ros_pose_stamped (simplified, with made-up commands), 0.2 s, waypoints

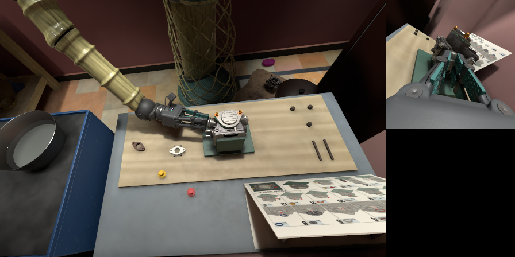R 759 -305 103, 62 78 0, 73 -59 34, 13. Camera 1079 -404 670, -48 9 -87, 36 93 -10
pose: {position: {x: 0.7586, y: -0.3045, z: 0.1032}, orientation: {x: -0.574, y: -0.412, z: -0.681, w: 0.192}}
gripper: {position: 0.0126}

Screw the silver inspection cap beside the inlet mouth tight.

pose: {position: {x: 0.7590, y: -0.3044, z: 0.1027}, orientation: {x: -0.653, y: -0.276, z: -0.619, w: 0.338}}
gripper: {position: 0.0080}
